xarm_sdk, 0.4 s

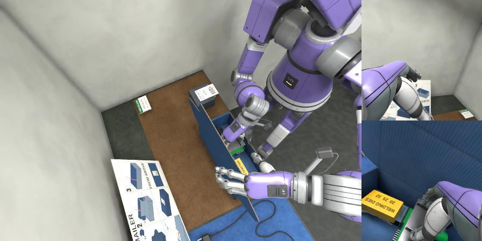R 352 22 144, 2 14 -99, 98 -19 -1, 60, tips 15 9 125, 21 84 125, 4 84 125, -12 84 122. L 496 131 475, -2 -77 -64, -95 21 -22, 96, tips 15 12 123, 21 -106 124, 4 -106 125, -13 -107 122. Base. Camera 655 186 1020, -20 -42 -89, -80 60 -10
right.set_servo_cartesian([352.1, 22.4, 143.9, -179.7, -8.3, 78.9])
right.set_gripper_position(532)
right.move_thumb(15.3, 8.9, 124.6)
right.move_index(21.2, 84.0, 125.3)
right.move_middle(4.4, 83.9, 125.1)
right.move_ring(-12.1, 83.5, 121.5)
left.set_servo_cartesian([495.8, 131.3, 475.2, -161.0, -47.2, -116.7])
left.set_gripper_position(850)
left.move_thumb(15.0, 12.0, 123.1)
left.move_index(21.1, -105.6, 124.2)
left.move_middle(4.0, -106.2, 125.3)
left.move_ring(-12.6, -106.9, 121.5)
base.move(0.0, 0.0, 0.0)

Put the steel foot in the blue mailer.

right.set_servo_cartesian([351.8, 22.4, 95.7, -179.7, -7.8, 79.4])
right.set_gripper_position(400)
right.move_thumb(15.8, 41.9, 118.6)
right.move_index(20.6, 65.5, 122.7)
right.move_middle(3.9, 73.3, 123.0)
right.move_ring(-12.2, 78.5, 121.0)
left.set_servo_cartesian([495.7, 131.2, 475.3, -161.0, -47.2, -116.7])
base.move(-0.1, 0.3, 0.0)
